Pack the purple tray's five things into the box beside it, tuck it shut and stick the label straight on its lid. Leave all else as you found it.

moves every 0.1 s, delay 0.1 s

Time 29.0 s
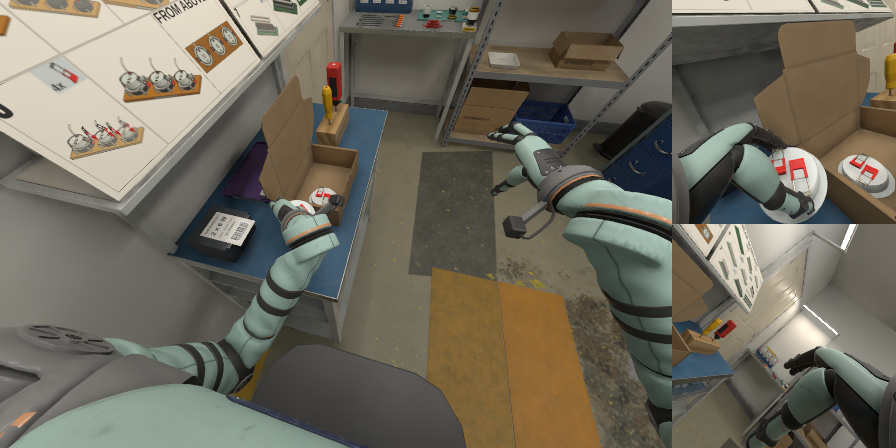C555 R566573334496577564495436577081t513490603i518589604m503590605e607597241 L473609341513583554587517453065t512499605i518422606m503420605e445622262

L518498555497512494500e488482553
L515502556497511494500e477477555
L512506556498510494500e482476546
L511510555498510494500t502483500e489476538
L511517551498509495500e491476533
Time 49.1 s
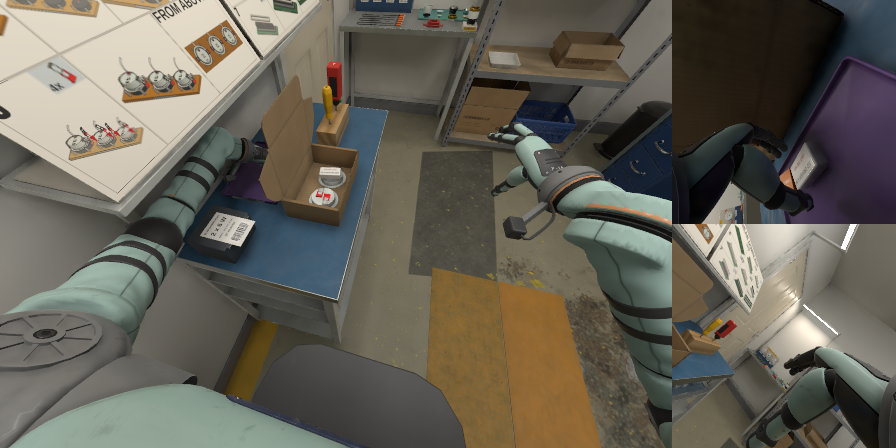C555 R566573333496577564495436577081t513490603i518589604m503590605e608597240 L444628400498583555400501495059t513496605i517425606m504425605e412588305

hold
hold
hold
hold
L502498498
hold
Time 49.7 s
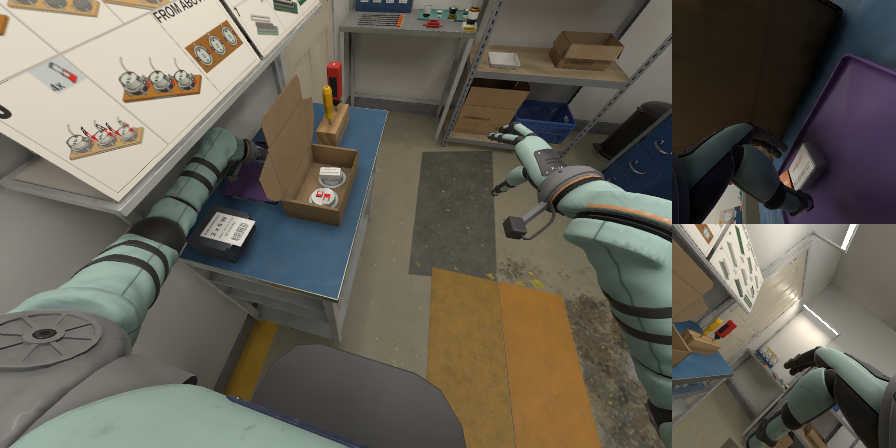C555 R566573333496577564495436577081t513490603i518589604m503590605e608597241 L445629400497583556400500495059t513496605i517425606m504425605e413589305

hold
hold
L501503502t500496500i500504500m500505500
L502508504
L502510502t500496500m500505500
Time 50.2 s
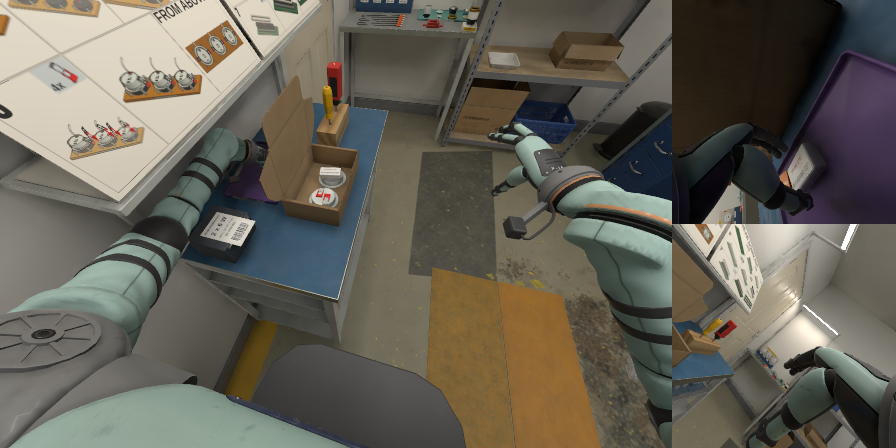C555 R566573333496577564495436577081t513490603i518589604m503590605e608597241 L445630401497583556400500495057t513496605i517426606m504426605e414589306

L501509500t500497500i500504500m500505500
L500505498t500496500i500504500m500505500
Li500504500m500505500
Lt500496500i501505500m500505500
Lt500496500i501505500m500505500
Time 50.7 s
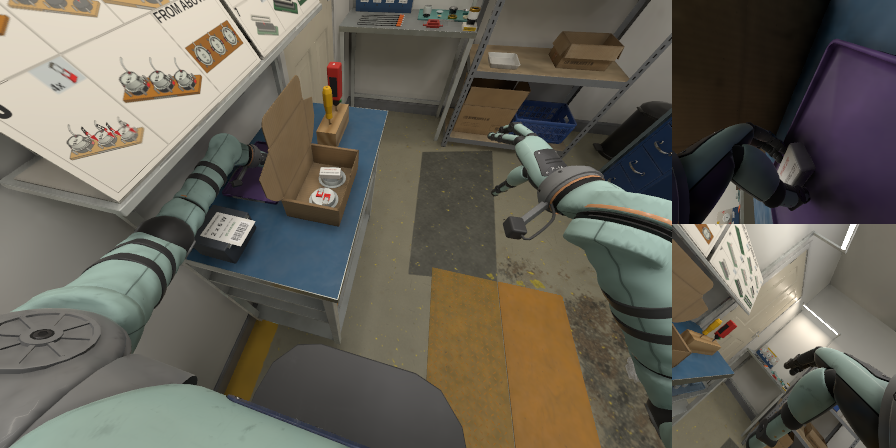C555 R566573333496577564495436577081t513490603i518589604m503590605e608597241 L446634402497583556400500495044t513490605i517432606m504434605e416589306

Lt500496500i500505500m500505500
Lt500496500i500506500m500505500
Lt500499500i500506500m500503500
Lt500501500i500506500m499500500
Li500506500m500499500
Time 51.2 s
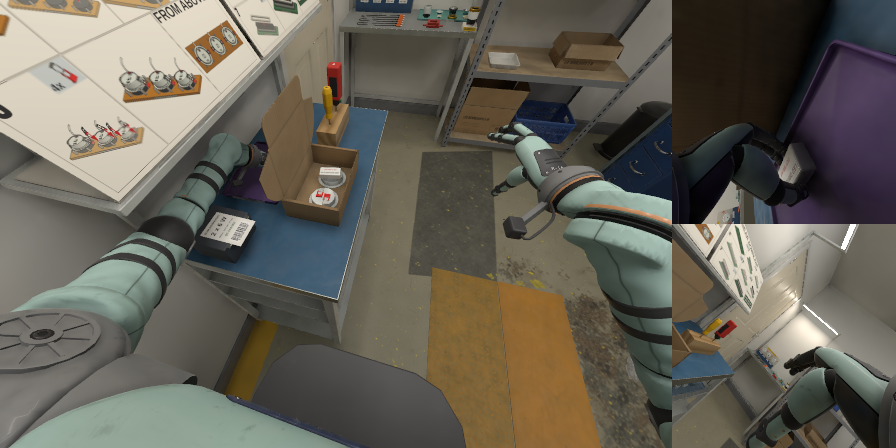C555 R566573333496577564495436577081t513490603i518589604m503590605e608597241 L446634402497583556400500495034t513487605i518440606m504440606e416589307

L500498499i500507500
L500494499t500498499i500502499m500501499
L500488499t500490499i500504499m500504499
L500479499t501484498i500506498m500505499
L500474499t501491499i500505499m500503500
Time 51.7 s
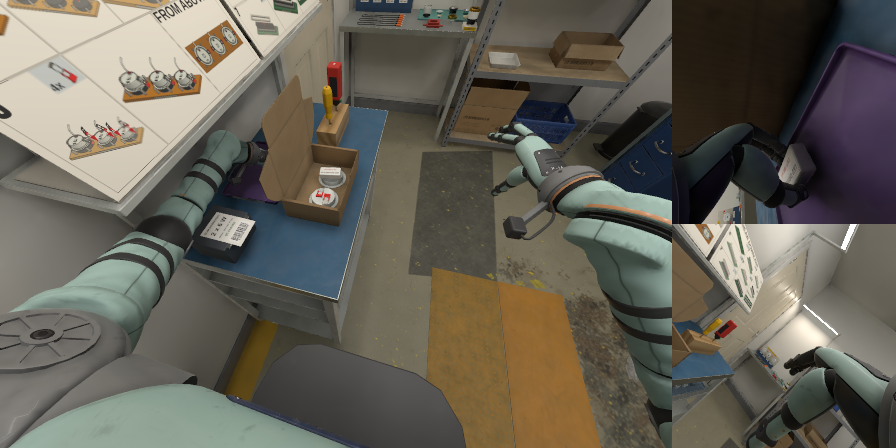C555 R566573333496577564495436577081t513490603i518589604m503590605e608597240 L446631402497583556400500495032t513486604i518444606m503441605e415589306

L500481499t501491499i500507498m500503499
Lt501489498i500508497m500504498
L500497499t500488498
Lm500503499
Li499508498
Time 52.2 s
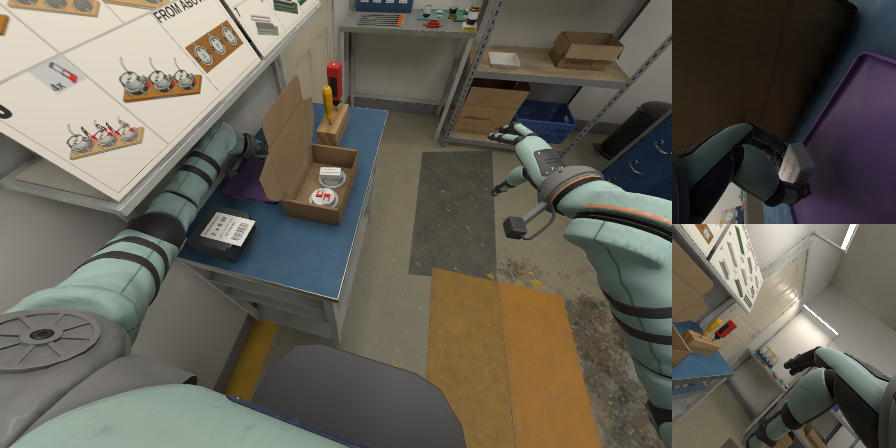C555 R566573333496577564495436577081t513490603i518589604m503590605e608597241 L446625402497583556400500495031t513486605i518444605m503441605e413587307

hold
L498495493
L495490482
L492486470501498499500
L489485459501495498500t501487498i500509498m500504499
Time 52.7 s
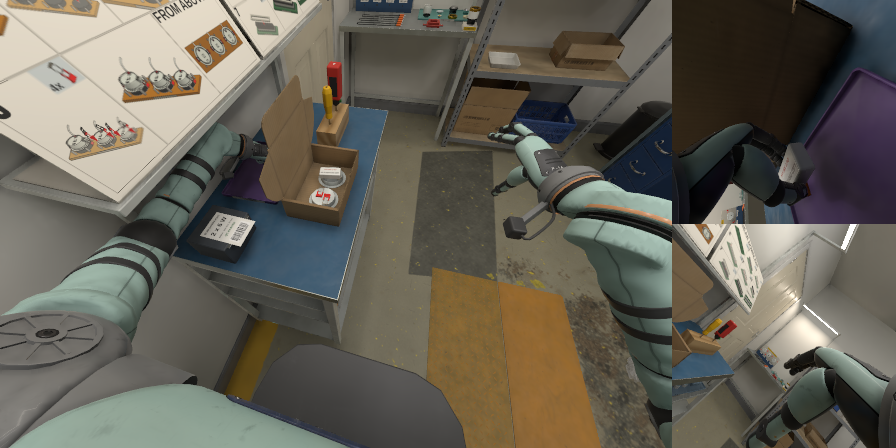C555 R566573333496577564495436577081t513490603i518589604m503590605e608597240 L444623396497583556400500494031t513485605i517444605m503441605e409588303

L488485450502495497500t501485497i500510497m500505499
L487483446503495495500t501483497i500511497
L488482445504496493500e468507449
L490482445505497491500
L492483445505498490500
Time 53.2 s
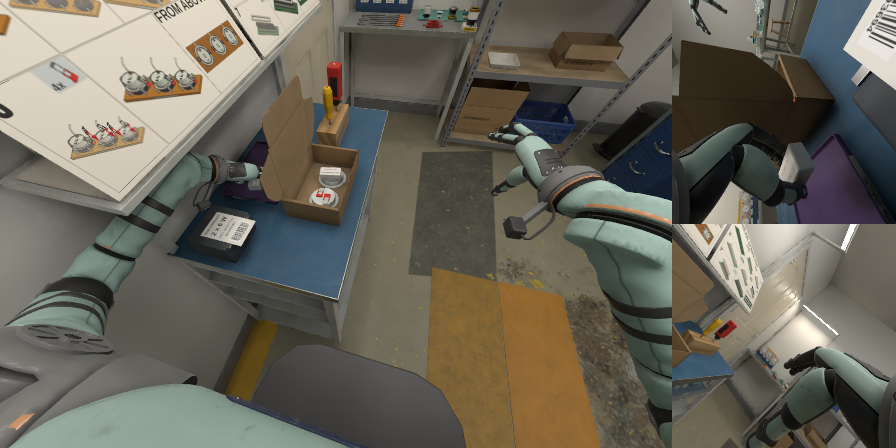C555 R567573333496577564495436577081t513490603i518589604m503590605e608597241 L438614369498579561402509485030t513485605i518444605m503441605e388592279

L496485444504498490500
L503489445502498491500e494508446
L512495445500498491500e502511449
L522500451497497493500e507511461
L531505462494496496500e512514479
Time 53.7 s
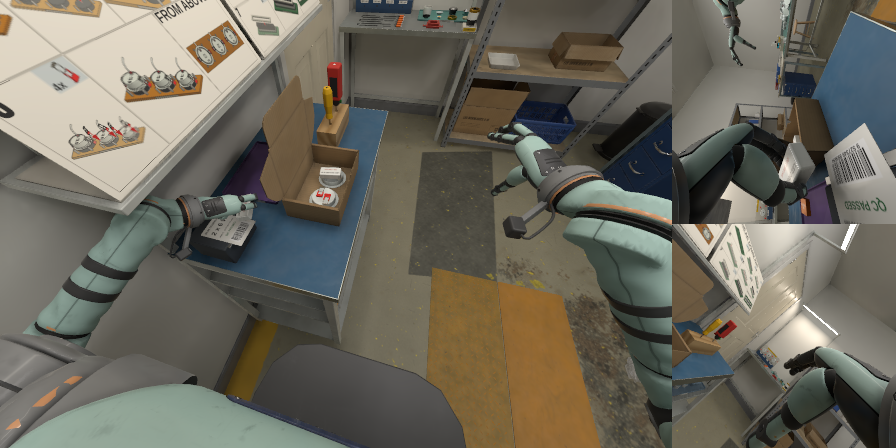C555 R567573334496577564495436577081t513490603i518589604m503590605e608597241 L441609339508576565405527481030t513485605i518444605m503441605e382596248

L538506478491495500500e518519504
L540503495489493504500e523522530
L541499513489489506500e530522554
L542496529490485508500e541518573
L540494538492482509500e552512577
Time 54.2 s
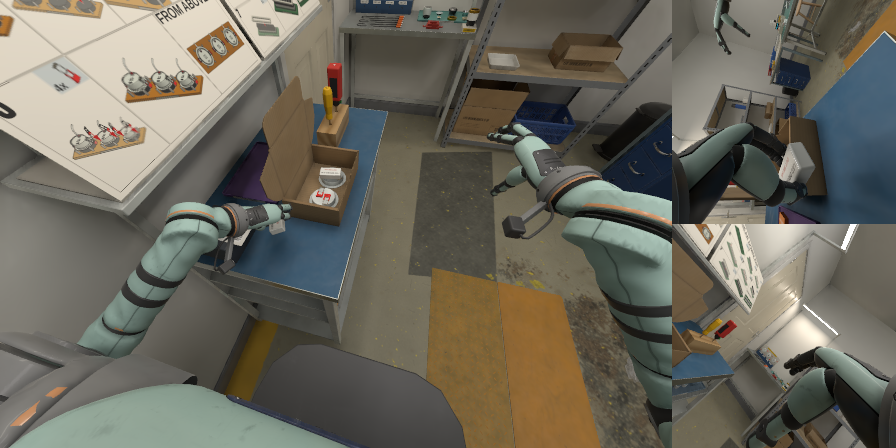C555 R567573334496577564495436577081t513490603i518589604m503590605e608597241 L461612336495586551409517462030t513485605i518444605m503441605e393607256

L536493542495480509500e558505567
L531494542498480509500e559500553
L526497540500479508500i499511497m501506498
L523505537501479506500
L520514534502480504500
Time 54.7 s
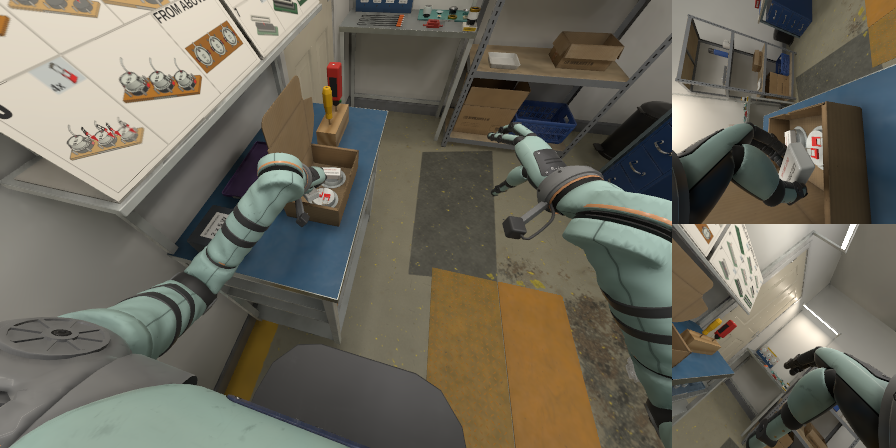C555 R566573333496577564495436577081t513490603i518589604m503590605e608597241 L476610357466586538427501432030t513485605i518444605m503441605e423609288

L515523529503483503500
L509532520502490501500
L504533511501496500500
L500528505
L498519501
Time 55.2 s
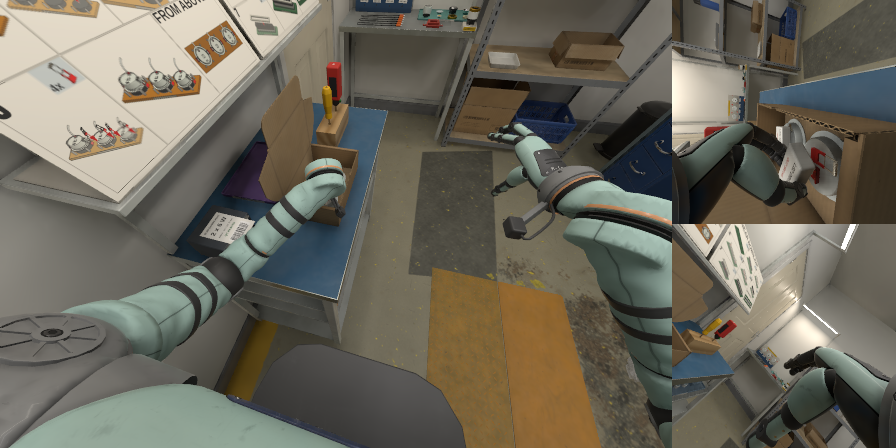C555 R566573333496577564495436577081t513490603i518589604m503590605e608597241 L483625371452582530447500415030t513485605i518444605m504441605e437607294

L498508499
Lt501486497i499509497m500505498
Lt501489498i499508498m500504499
hold
hold
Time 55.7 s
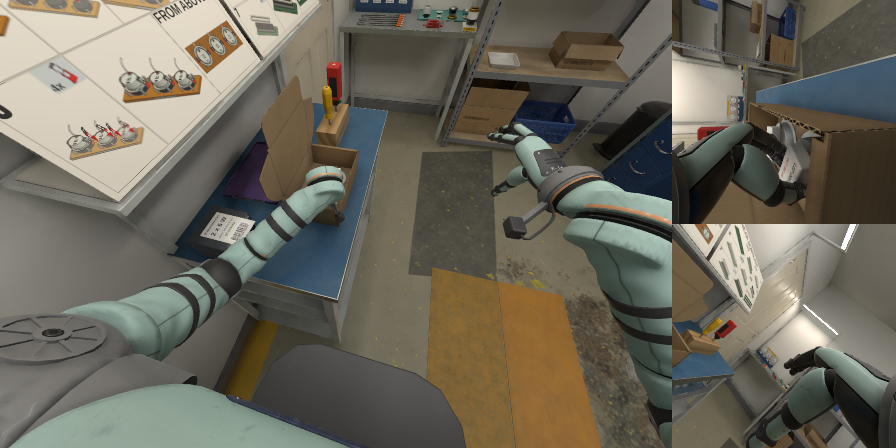C555 R566573333496577564495436577081t513490603i518589604m503590605e608597241 L483628371452583530447500415030t513485605i517444605m504442605e435608294

Li500508498
L499499499
hold
L499499499
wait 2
Lt501491499i500506499m500503499
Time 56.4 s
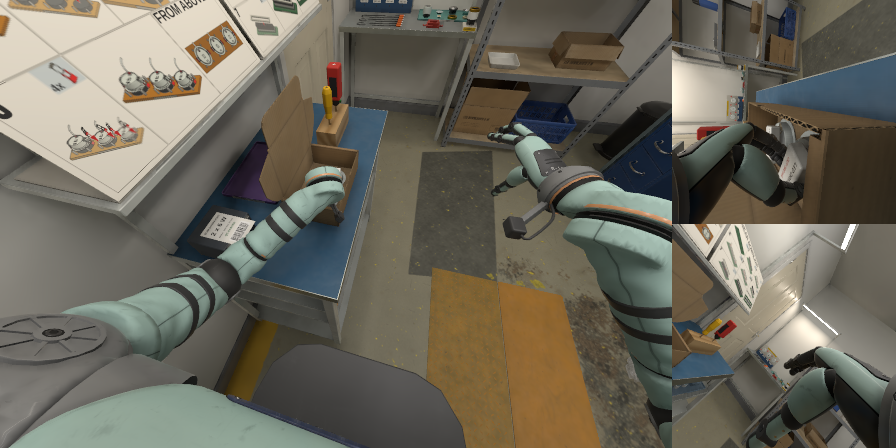C555 R566573333496577564495436577081t513490603i518589604m503590605e608597241 L483629371453583530447500416031t513485605i517444605m504441605e435608294

Lt500497500i500502500m500501500
Lt500501500i500499500m500499500
Lt500501500i500499500
Lt500502500i500498500m500498500
Lt500502500i500498500m500497500
Lt500505500i500493500m500493500
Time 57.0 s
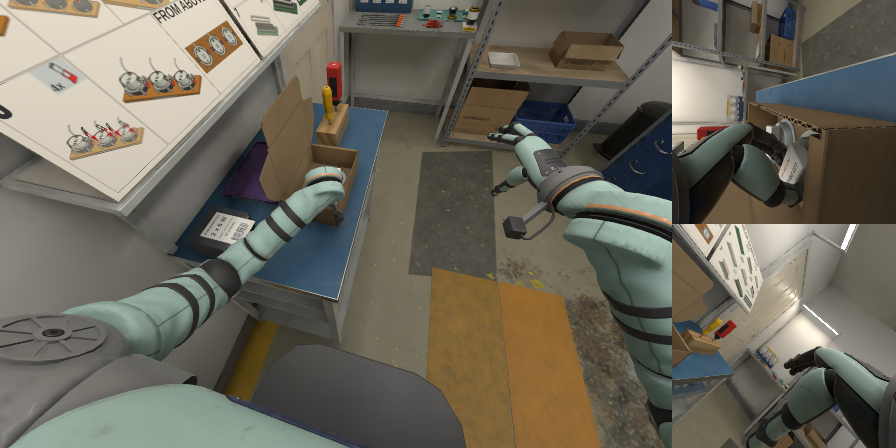C555 R566573333496577564495436577081t513490603i518589604m503590605e608597241 L483629371453583530447500416034t513488605i518442606m504440605e435608294

Lt500509500i500486500m500488500
Lt500513500i500482500m500485500
Lt499509500
Lt499504500
hold
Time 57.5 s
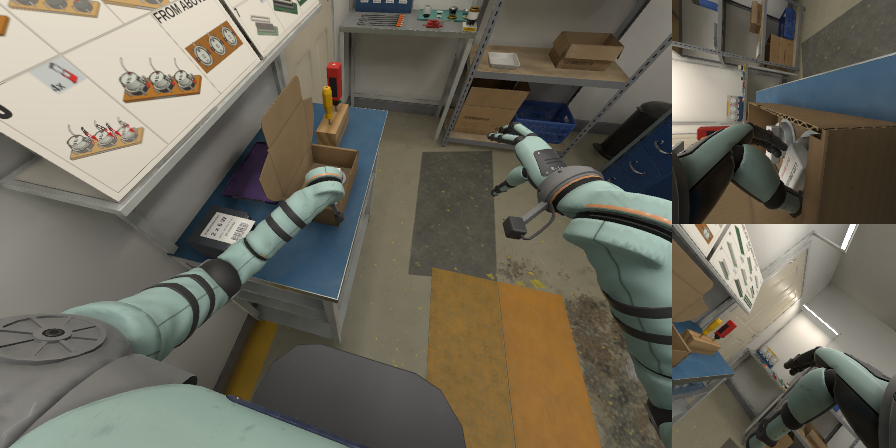C555 R566573333496577564495436577081t513490603i518589604m503590605e608597241 L483629371453583530447500416064t513500605i518423606m504424605e435608294

L499498499
L499497499
L499494499e499497504
L499482499
L498470497
L496460491500503499500
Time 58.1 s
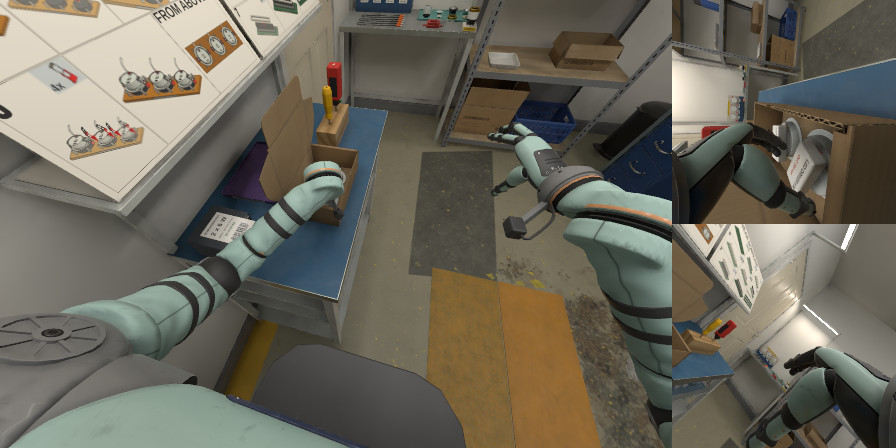C555 R566573333496577564495436577081t513490603i518589604m503590605e608597241 L483623371453583530446500416066t512500605i518422606m504422605e435607294

L493456484500506498500
L488466474500511495500
L482480467501517492500e463507482
L477493462501520490500
L473502459501520489500
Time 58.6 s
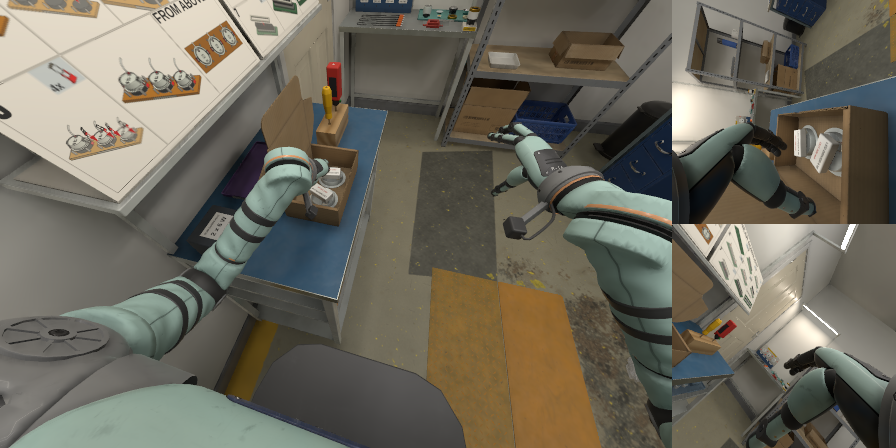C555 R566573333496577564495436577081t513490603i518589604m503590605e607597241 L477607359469586540430507429066t512500605i518422606m504422605e427609290

L468506458503520488500
L463506456505520489500
L456503458507519492500e437481429
L451500462509516495500e445470428
L449497474511511501500e455464439
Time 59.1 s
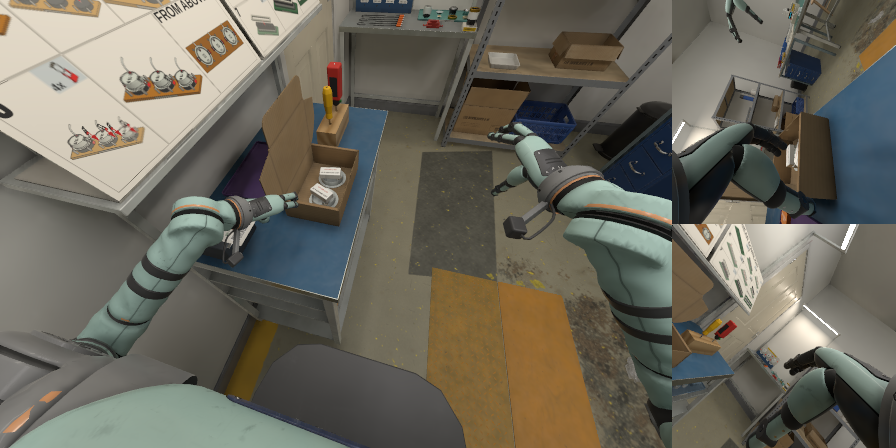C555 R567573334496577564495436577081t513490603i518589604m503590605e608597241 L458610336502584554412526461066t512500605i518421606m504422605e393606260

L449496488513507506500e468463456
L456499508512504510500e479472481
L464502526509502513500e488484506
L475506541506500514500
L486508552503500513500
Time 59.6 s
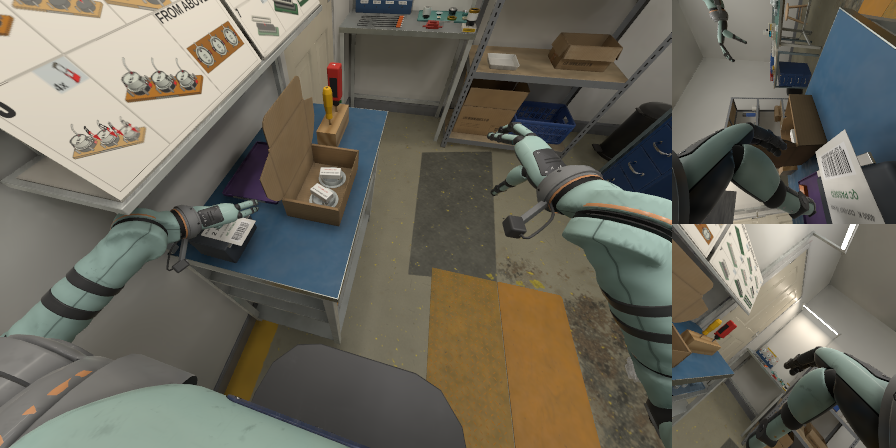C555 R567573334496577564495436577081t513490603i518589604m503590605e608597241 L435609340496572569405518476066t512500605i518421606m504422605e377590243

L497509557500501510500e508500558
L506510558498502507500e515501561
L512511557496503505500e521500561
L515511556496504504500e527500559
L517511556496505502500e534501555
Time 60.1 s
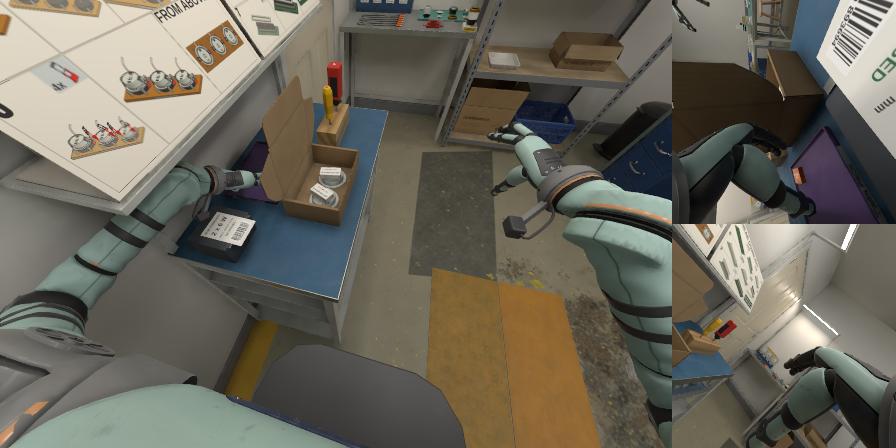C555 R567573334496577564495436577081t513490603i518589604m503590605e608597241 L436616372488573567402503480066t512500605i518421606m504422605e383590272

L517512555497506501500
L517512551498506501500
L515512546499506501500
L513509536500504500500
L510506525501501500500
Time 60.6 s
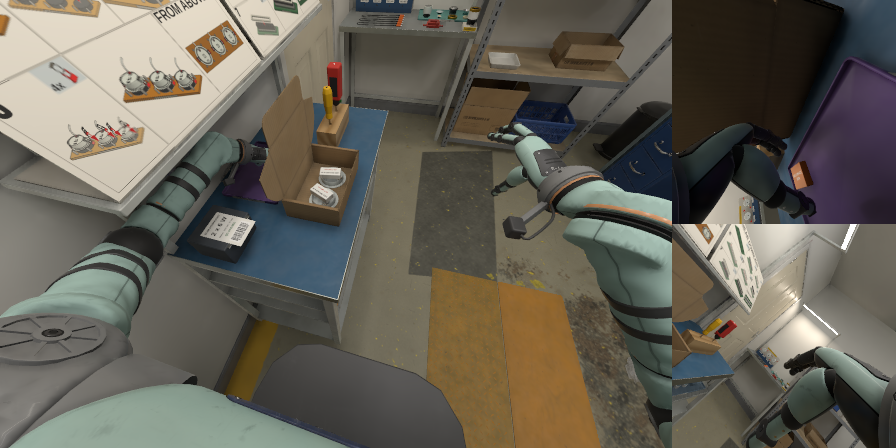C555 R566573333496577564495436577081t513490603i518589604m503590605e608597241 L444624401495576565400500491066t512500605i518421606m504422605e404588300

L506503512
hold
hold
hold
hold
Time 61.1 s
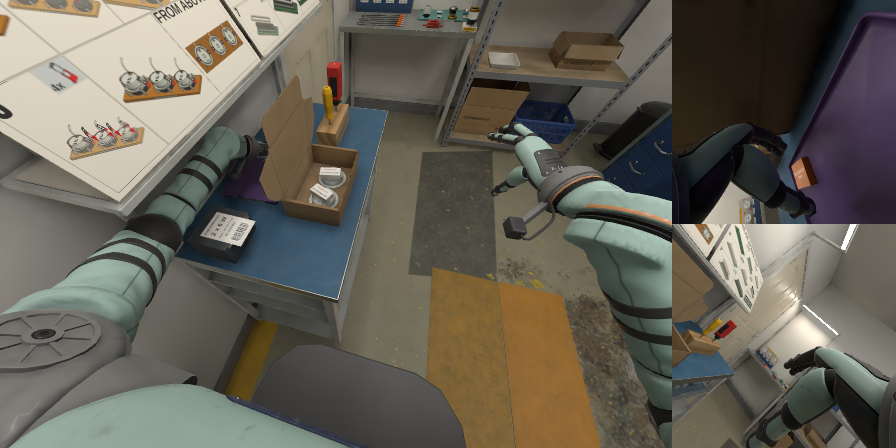C555 R566573333496577564495436577081t513490603i518589604m503590605e608597241 L446625406495575565400500492066t512500605i518421606m504422605e412587306

hold
L501498499
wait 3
R500501499 L501497499
R500506499e499509502 Le499505502
R500510499e499515504 L500497498e495510503
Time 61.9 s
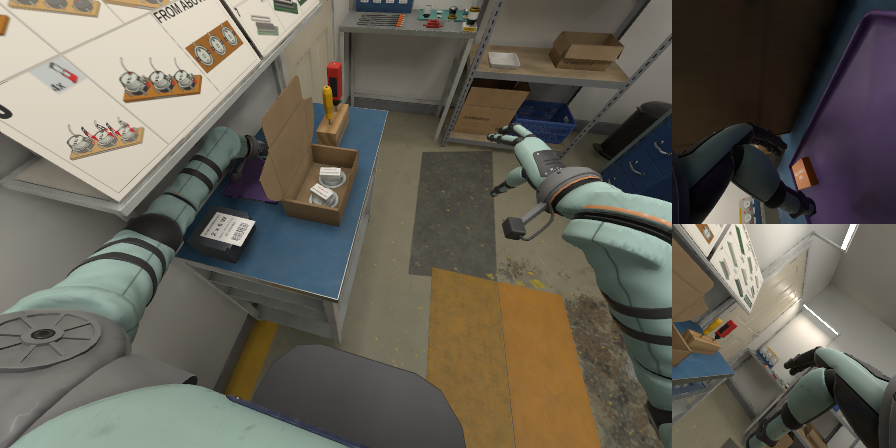C555 R566573333496577564495436577081t513490603i518589604m503590605e608597240 L446625406495575565400500491066t512500605i518421606m504422605e412587306

R501513500e499518506 Le492512503
R501514500500500500500e500520506 L500496500e492512504
R500516499e500522507 Le491514505
R499517499e501523508 Le491515505
R500517499e501524507 Le491515506
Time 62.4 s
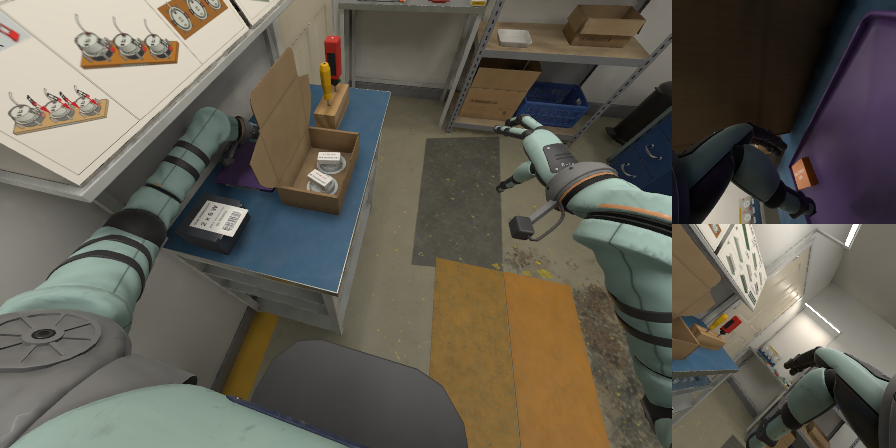C558 R565572328496577564494436577081t513490603i518589604m503590605e606597237 L444614400494576565400500491066t512500605i518421606m504422605e405583301

R501515498e501523507 L500497499e492514506
R500513498e501520507 L500498499e494512506
R499511498e501516506 Le496510505
R500508498e501513505 L500498499e498508505
R500504498e501509504 L500499499e499506504
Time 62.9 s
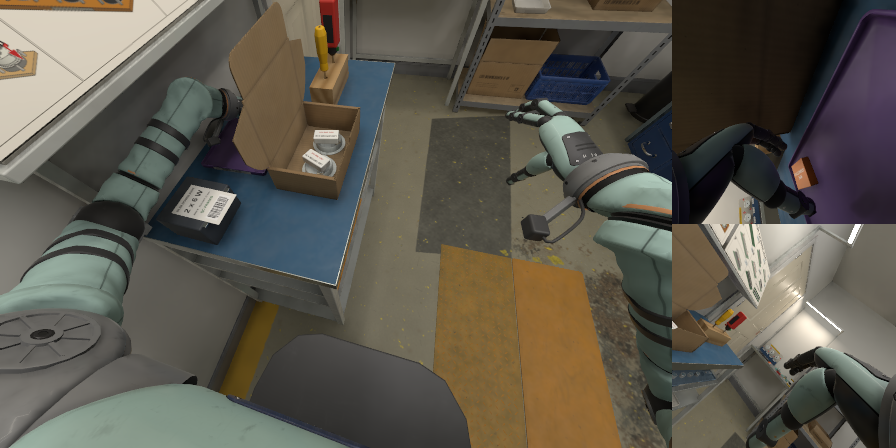C561 R563569322496577564494436577081t513490603i518589604m503590605e605597234 L442603394494575565400500491066t512500605i518421606m504422605e398578297

R500500498
hold
L500498498
R500499499
hold
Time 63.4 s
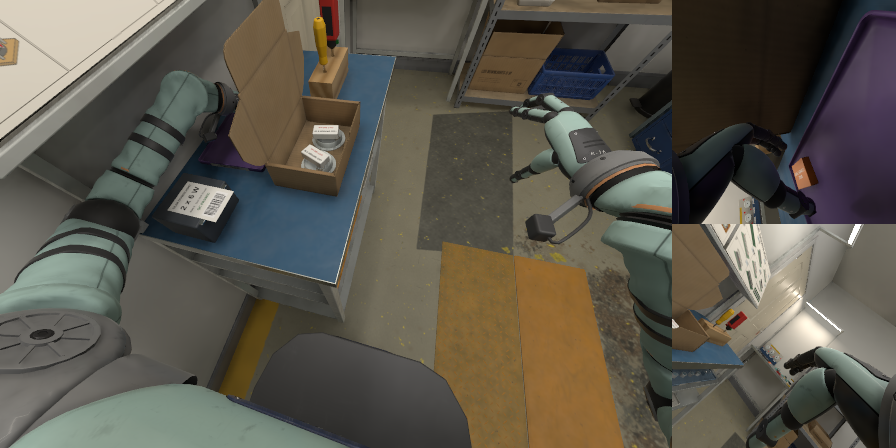C561 R562568321496577564494436577081t513490603i518589604m503590605e605597235 L442601393494575565400500491066t512500605i518421606m504422605e397578297

L501499500500501500500
L503500507500504500500
L506500516500508500500
R501499499 L509501524500510501500
L510502527500511501500
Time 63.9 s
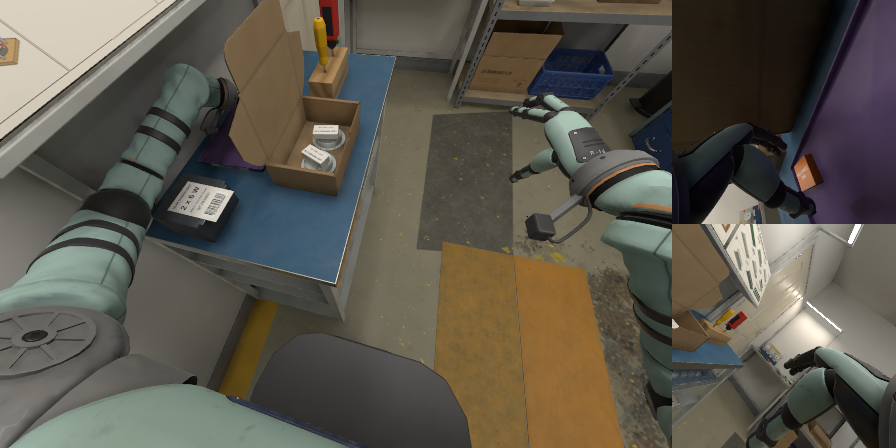C561 R562568321496577564494436577081t513490603i518589604m503590605e605597235 L444601398500576565400500500066t512500605i518421606m504422605e402577300

L509505521500509500500
L506507513500505500500
L503505505
hold
hold
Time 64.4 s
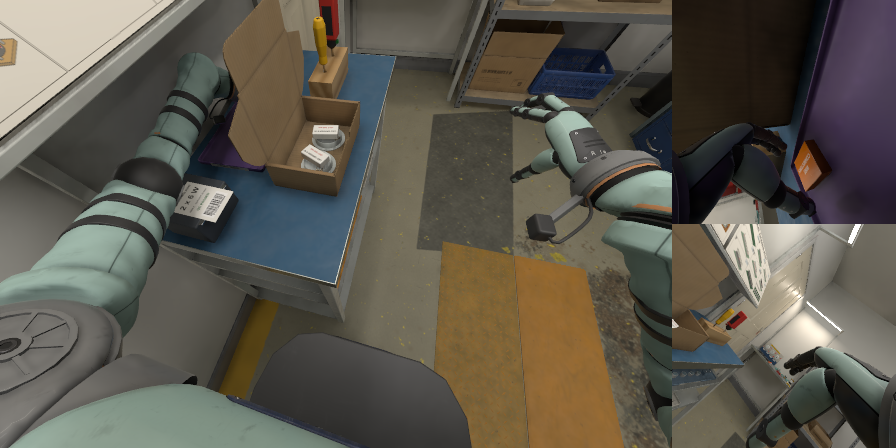C561 R562568321495577564494436577081t513490603i518589604m503590605e605597235 L447604407508576565401501511066t512500605i518421606m504422605e417571311

hold
L498502499m499502500
L497505499t500497500i500503500m499505500
L498506498m500505500
L499506498m500505500
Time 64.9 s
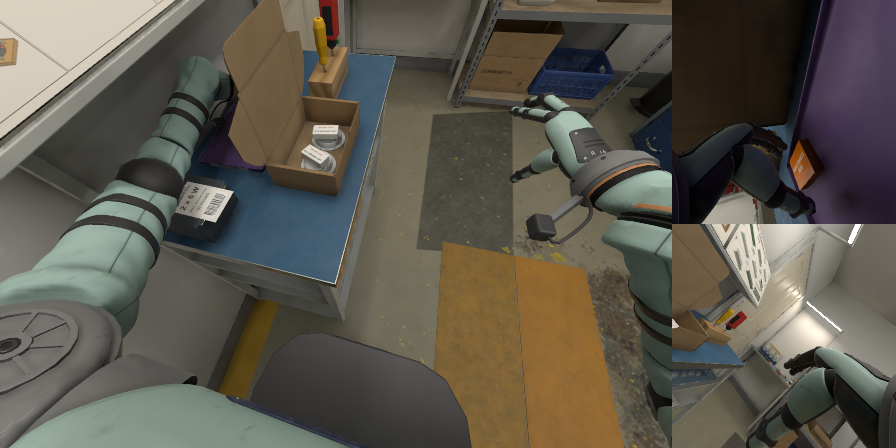C561 R562568321495577564494436577081t513490603i518589604m503590605e605597235 L446607407507576565401500511062t512499605i518423606m503425605e417571311

L500506498t500498500i500503500m500505500
L501508498t500498500m500505500
Li502503500m500505500
Lt500498500i503504500m500505500
L500506500t500498500i503504500m500505500
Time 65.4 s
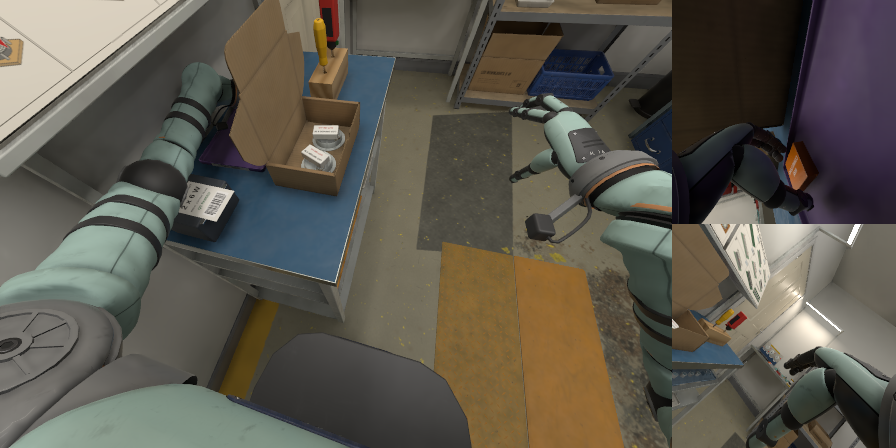C561 R563568321495577564494436577081t513490603i518589604m503590605e605597236 L446608408508575565401502511055t513496605i515425605m503432605e418572312

Lt500498499i503505500m500505500
Lt500498500i503506501m500505500
Lt500497500m500505500
Lt500495500m500505500
Li503505500m500505500
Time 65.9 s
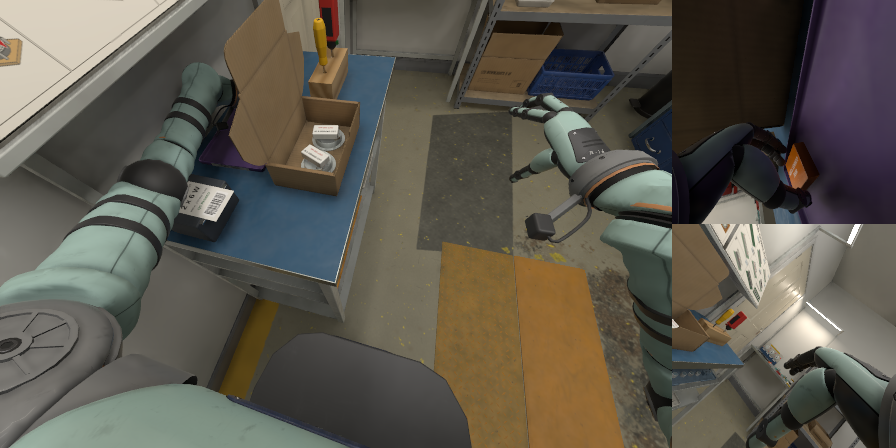C561 R563568321495577564494436577081t513490603i518589604m503590605e605597236 L447608408509575565401502511047t513493605i515426605m503440605e418572312

Lt500496500m500505500
L499505500t500495500m500505500
L499501500i503506501m500505500
L498495500t500495500i503506501m500505500
L498484499t500495500m500505500
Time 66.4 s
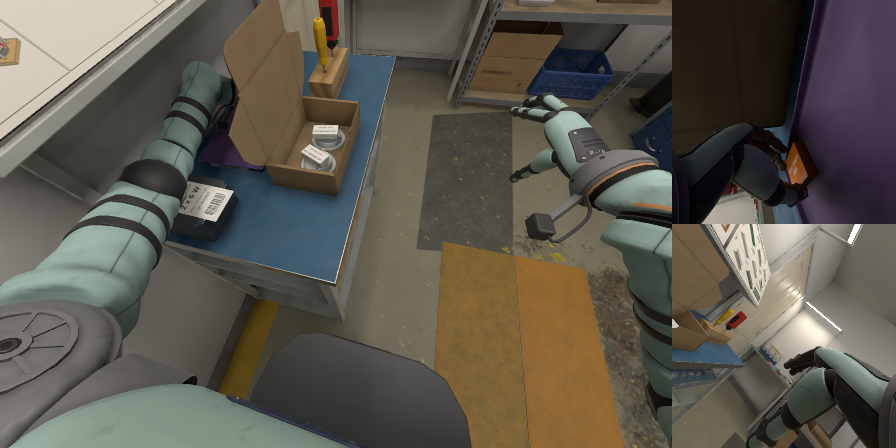C561 R563568321495577564494436577081t513490603i518589604m503590605e605597235 L447608408508576565401502511036t513486605i516427605m503448605e418572312

L500475498t500495500i501505500m500506500
L500480497t500495500i500505500m500506500
Lt500495500i500505500m500506500
Lt500495500i500505500m500505500
Lt500495500i500506500
